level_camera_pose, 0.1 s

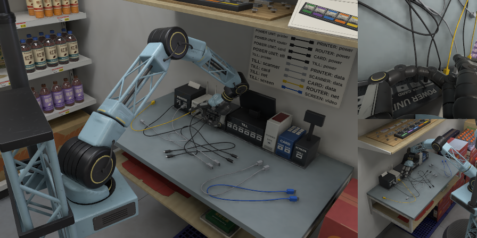R 165 805 1419, -45 86 23, -68 -49 55, 0, tips 0 -14 159, 30 96 176, 0 7 161, -30 95 176. Base. Camera 851, 1 49 87, 100 -2 0
R541701605455586523432451555000t500500500i500500500m500500500r500500500 B500500500

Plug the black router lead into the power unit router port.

R542701606455586523432451555000t500506497m500491495r500501499
